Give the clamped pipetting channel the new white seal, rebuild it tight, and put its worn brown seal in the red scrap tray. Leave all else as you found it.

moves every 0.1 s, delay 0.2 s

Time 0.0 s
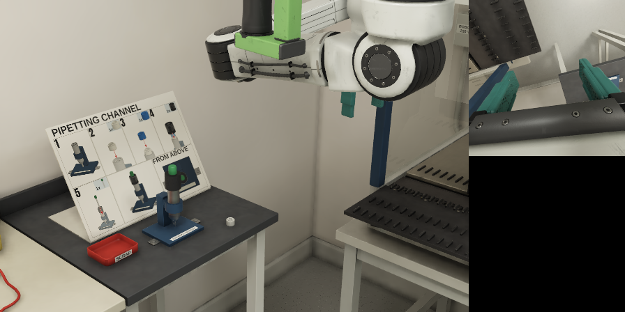C524 R574632597500600500424500435094e501590562

hold
B502500500
B508500500
B516500500
B523500500
B527500500
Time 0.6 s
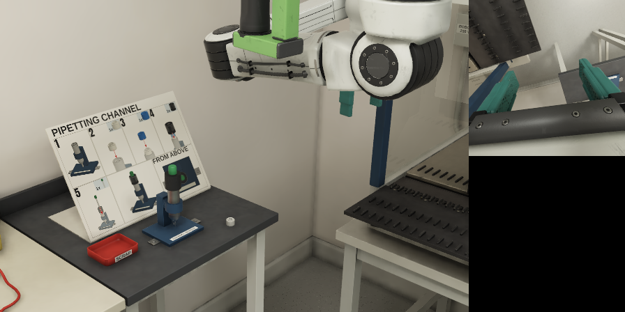C524 R572632599500600500424500435094e500590563

R500500500 B530500500
B532500500
B531500500
B527500500
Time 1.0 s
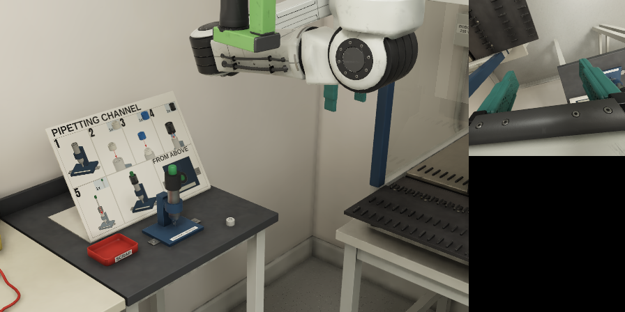C524 R564632608500600500424500435094e493590572

B522500500
B515500500
B508500500
hold
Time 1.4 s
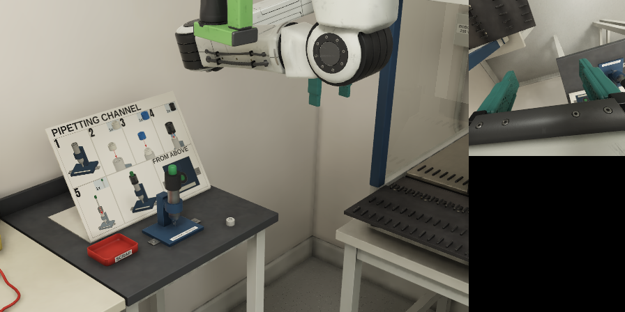C524 R557632617500600500424500435094e485590581

hold
R489499496498496498472e488490490
R476498492496491496500e477491478
R461500487493484492500e468504462
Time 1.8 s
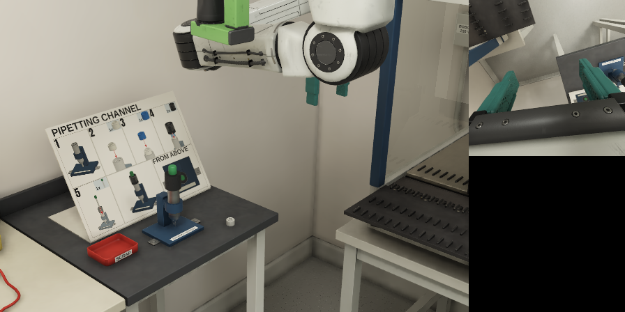C524 R556632617500600500424500435094e484590582

R454505483490478488500e465520449
R451508481489473485500e465528438
R452511480490471483500
R452513481491469480500
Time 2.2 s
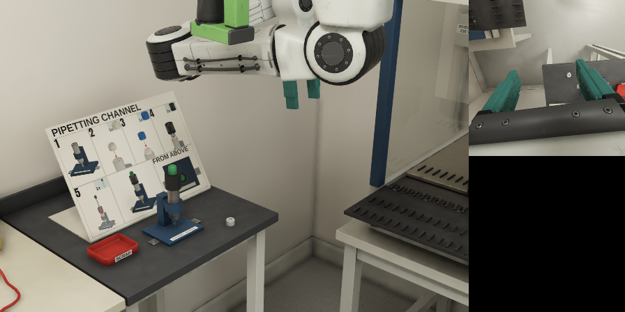C524 R540633612515598490443501418081e472591568

R453514483493467478500
R454514485496466477500
R454515486499465476500
R452517488502464476500e521547426
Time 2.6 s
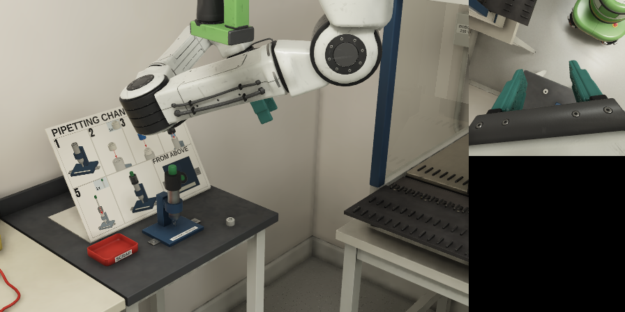C524 R520639604548588494486501401066e463608538

R451518490505464476500e530546433
R451518491509465478500e540546442
R450520493511466479500e548546454
R449521494513467481500e551543468
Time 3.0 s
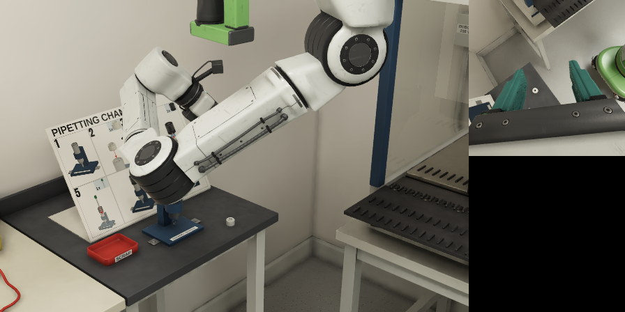C524 R499646600570565529538500408066e471627507

R447523496514468484500e553541482
R447526498515469487500e551538497
R450529502515472489500
R458532510514476492500
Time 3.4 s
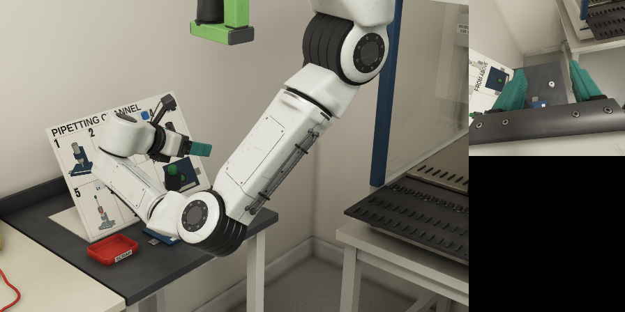C524 R477655597560537571577500436066e491646493

R467532517512480494500
R483526520507488497500
R496517518503495499500
R502507511
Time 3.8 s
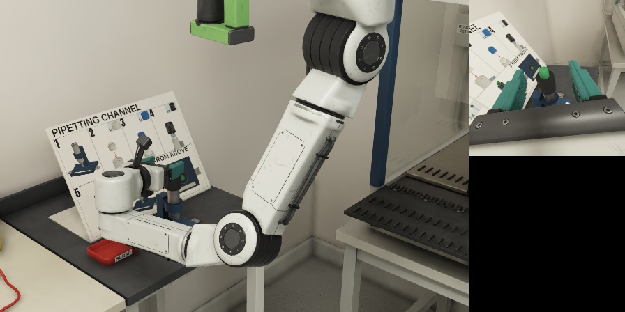C524 R461668602536515592593499464066e507657499

R501502505
hold
hold
hold
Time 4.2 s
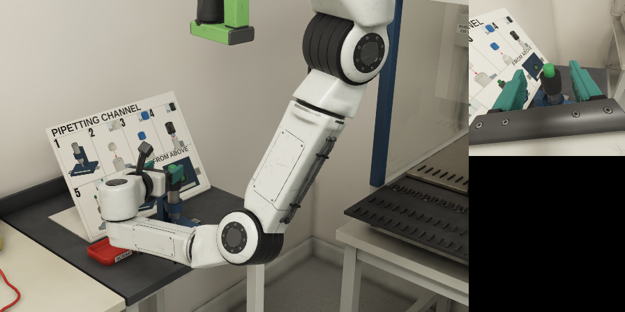C524 R461671606534513593594500466066e508658502

hold
R505503509500500500484
R508506517500500500470
R509507521
R507505518
R505502511
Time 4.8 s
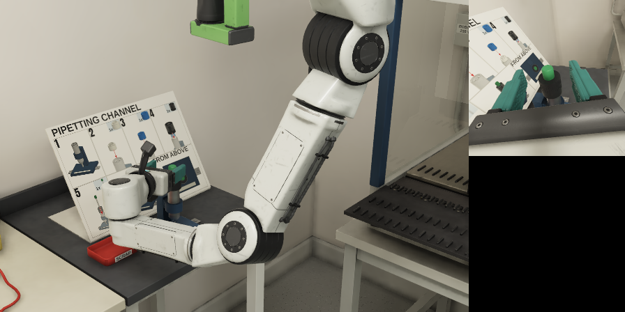C524 R463673609534514593594500466066e508659504

hold
hold
R500500500500499500473
hold
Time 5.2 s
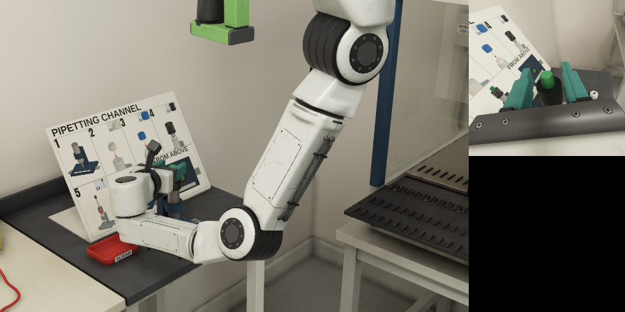C524 R464674614534514593594500466040e508659507

hold
hold
hold
R500499500500500500493
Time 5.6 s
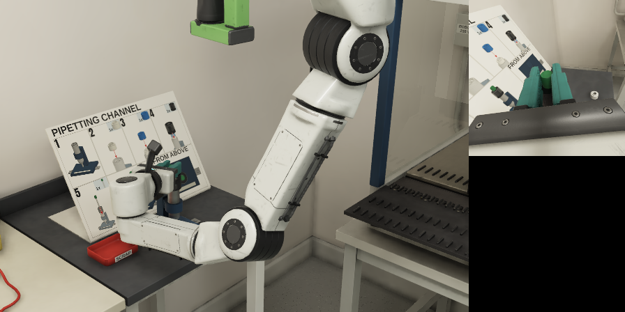C524 R464674614533514593594500467019e508659507

R500499500500500500504
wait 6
R500488500
R500474500e494497492
R500462499
R500456499
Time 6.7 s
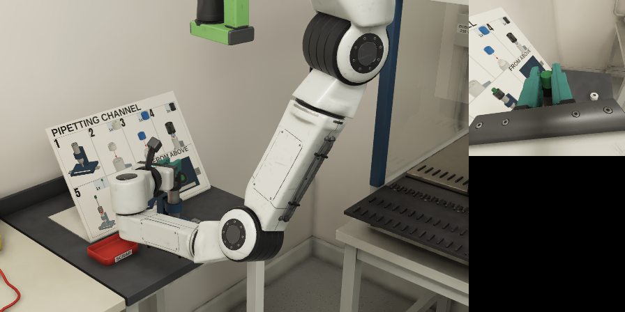C524 R464671614533514593594500467019e508659506

R501455499500501500500
R501460495499502501500
R500477481493505503500e482486482
R500497467486508506500e477480473
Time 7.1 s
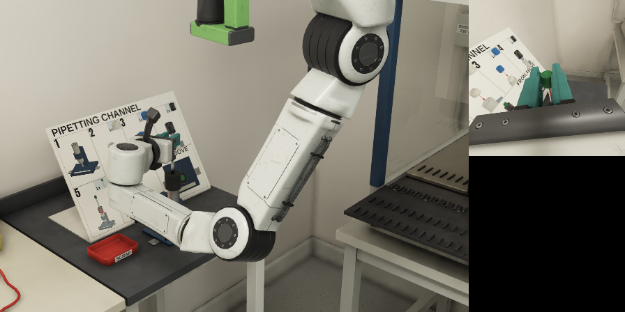C524 R465653614534515593594500466019e504657503

R500520461479512510500
R501536461474515513500
R500545465472517515500
R498546470473517517500
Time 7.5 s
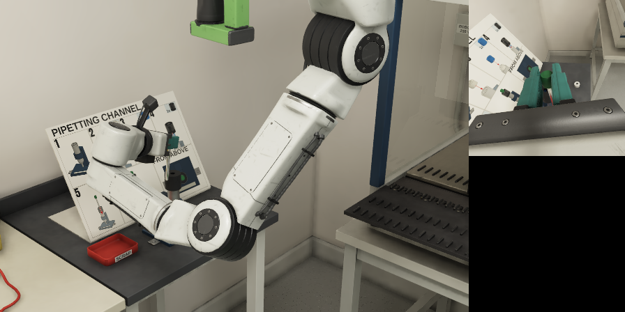C524 R465655601542539582589501454019e496649493

R498547476474517519500e468468498
R498547479475517521500
R497546481476516523500
R495546484478516524500
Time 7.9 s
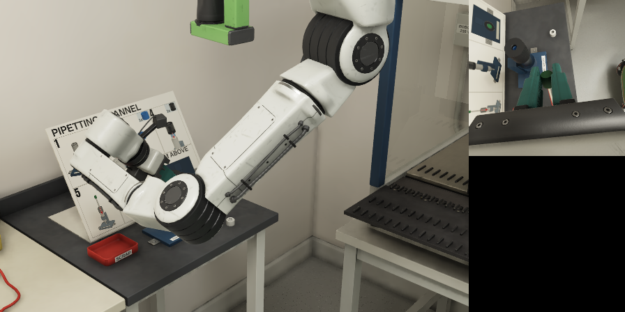C524 R464674589543576549575500434019e483637489

R494547486480516524500e482483516
R494549489482516525500e485487520
R494550491485515524500e490494522
R495549494488513521500e496501522
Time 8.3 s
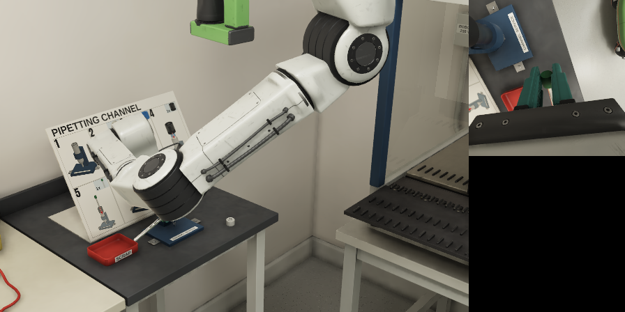C524 R462695582520597514557500418019e474628494

R496542496492508514500e501507518
R499533498496504507500e504509512
R500521499
R501512501500500501513
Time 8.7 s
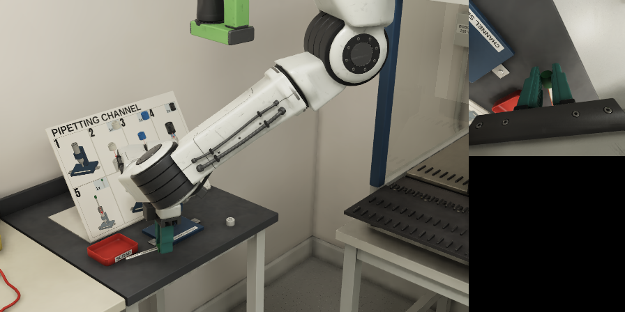C524 R460714580496600498543500410019e472628503

hold
hold
hold
hold
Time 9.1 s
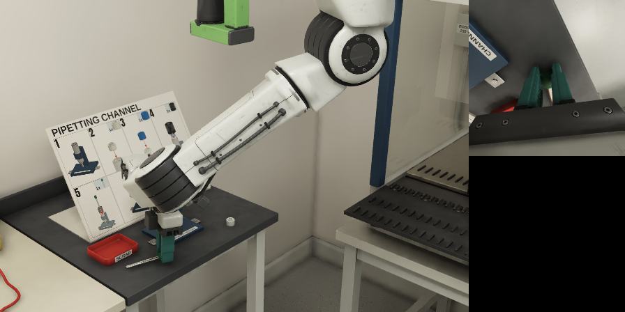C524 R460719580494600497543500410019e473630505

hold
hold
hold
R500488500500503500500
R500476500500509500526
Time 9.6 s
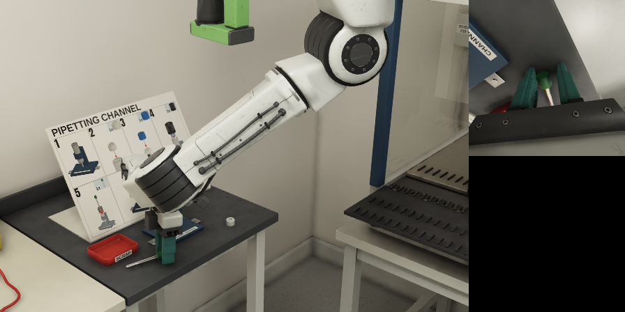C524 R460719580494600497543500410032e473630505

R500468501500526499500e485477493
R500468502500544499500e481469495
R500469503500554499500e481466497
R501471504500557499500e483467499
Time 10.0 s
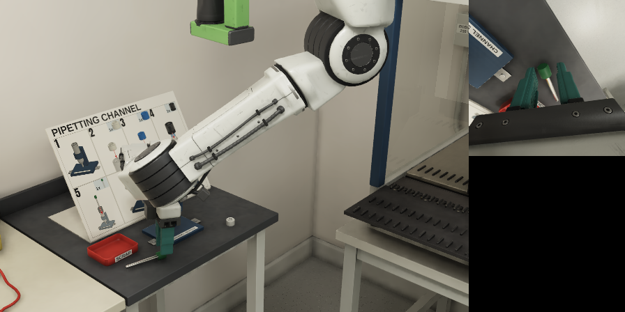C524 R460710580494600498527500404032e470625503

R502473505500558499500e485469502
R501474505499558499500e487471504
R501476506499558499500e488471506
R501477507499559500500e490474507
